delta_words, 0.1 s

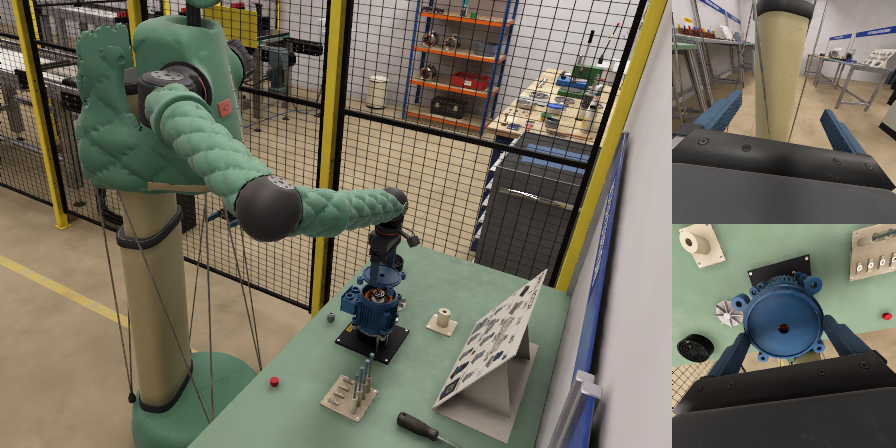R 187 796 1222, 0 100 0, -47 0 -88, 102. L -403 1040 1885, -52 -4 -86, -85 11 51, 110. Base. Camera 1036, 3 47 88, 100 -7 0

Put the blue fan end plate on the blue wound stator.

R left 1 down 7 away 1 close 10 L right 0 B500500500
